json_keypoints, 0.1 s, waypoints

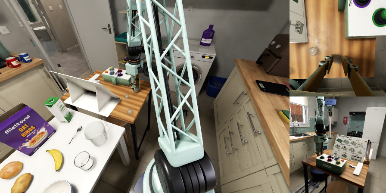R 634 -325 42, 0 0 -100, 26 -97 0, 38. Base. Camera 39 152 659, 52 -51 -69, -70 -71 0
{"arm": {"points": [633.9, -325.0, 161.9, 626.2, -296.8, 41.9, 641.5, -353.1, 41.9]}, "base": [0.0, 0.0, 0.000]}

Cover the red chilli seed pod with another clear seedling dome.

{"arm": {"points": [642.2, -325.9, 198.0, 635.0, -299.7, 78.0, 649.3, -352.4, 78.0]}, "base": [0.0, -0.1, 0.000]}
